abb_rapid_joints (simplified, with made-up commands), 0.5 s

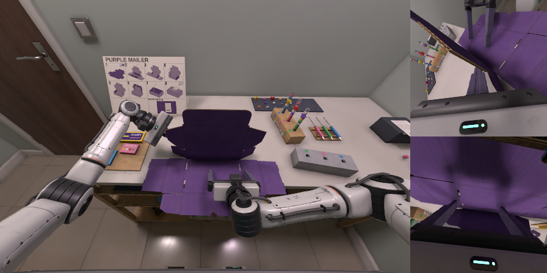R joints 51 31 -101 124 -4 -93 99, 428 -91 800, 76 -1 -65, 1 100 0, 128. L joints 43 17 -24 62 81 -93 55, 526 66 847, -13 -79 -60, -66 52 -55, 0. Torso joints 360. Base. Head 0 48. Camera 147 1 1327, 67 0 -74, 0 -100 0
T_ROB_R: MoveAbsJ [50.9,31.3,-100.5,124.0,-3.5,-93.3,99.4], v10, fine, tool0;
T_ROB_R: g_MoveTo 128.0;
T_ROB_L: MoveAbsJ [42.6,16.7,-23.6,62.1,81.3,-92.9,55.3], v10, fine, tool0;
T_ROB_L: g_MoveTo 0.0;
Set_torso [359.5];
Set_base [0.0,0.0,0.0];
Set_head [0.1,48.1];

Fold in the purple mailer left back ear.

T_ROB_R: MoveAbsJ [57.4,32.3,-88.6,118.2,32.1,-87.3,87.1], v100, fine, tool0;
T_ROB_L: MoveAbsJ [49.3,15.7,-26.5,52.4,78.7,-93.6,40.6], v80, fine, tool0;
T_ROB_L: g_MoveTo 0.2;
Set_head [-0.1,48.0];
